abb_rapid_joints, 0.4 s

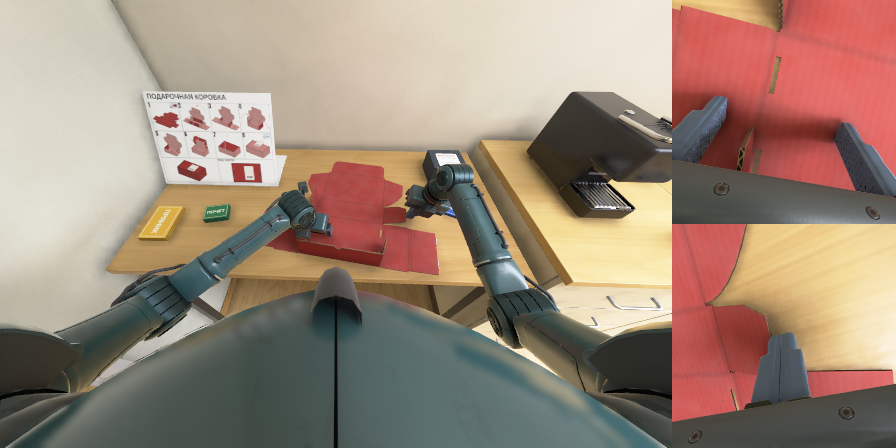R joints 29 17 -14 79 29 -87 21, 561 -235 835, 28 18 -95, -15 -96 -22, 0. L joints 34 18 -52 89 23 -79 39, 513 71 818, 39 -8 -92, -19 -98 0, 96. Torso joints 450. Base. Head 0 52. Camera 102 -1 1371, 62 0 -79, 0 -100 0
T_ROB_R: MoveAbsJ [29.3,16.9,-13.7,78.9,29.2,-86.8,21.3], vmax, fine, tool0;
T_ROB_R: g_MoveTo 0.0;
T_ROB_L: MoveAbsJ [34.2,17.5,-52.5,89.2,22.7,-79.3,38.7], vmax, fine, tool0;
T_ROB_L: g_MoveTo 95.6;
Set_torso [449.6];
Set_base [0.0,0.0,0.0];
Set_head [0.0,52.0];

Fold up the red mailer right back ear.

T_ROB_R: MoveAbsJ [28.7,15.2,-8.8,77.3,39.3,-83.7,15.6], vmax, fine, tool0;
T_ROB_R: g_MoveTo 5.0;
T_ROB_L: MoveAbsJ [33.4,17.6,-52.8,88.0,22.4,-76.9,38.4], vmax, fine, tool0;
T_ROB_L: g_MoveTo 95.7;
Set_base [0.0,0.1,0.0];
Set_head [0.1,52.0];
